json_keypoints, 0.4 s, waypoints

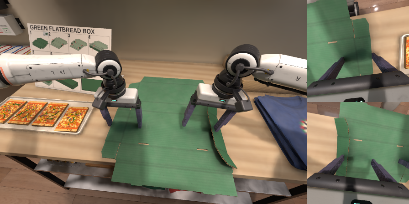R 457 -139 45, 1 12 -99, 2 99 12, 109. L 460 149 14, 1 -2 -100, 1 100 -2, 111. Base. Head 5 45. Camera 148 9 456, 71 6 -71, 9 -100 0
{"right": {"points": [455.8, -153.3, 164.2, 455.1, -202.9, 37.3, 458.0, -74.7, 53.0]}, "left": {"points": [459.3, 152.0, 133.9, 460.9, 214.9, 12.4, 459.3, 83.7, 15.4]}, "base": [0.0, 0.0, 0.000], "head": [0.088, 0.786]}

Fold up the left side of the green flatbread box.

{"right": {"points": [456.6, -156.2, 150.4, 456.4, -197.9, 20.9, 458.2, -72.0, 43.7]}, "left": {"points": [460.1, 142.8, 146.2, 460.8, 200.8, 23.2, 459.3, 73.0, 29.5]}}
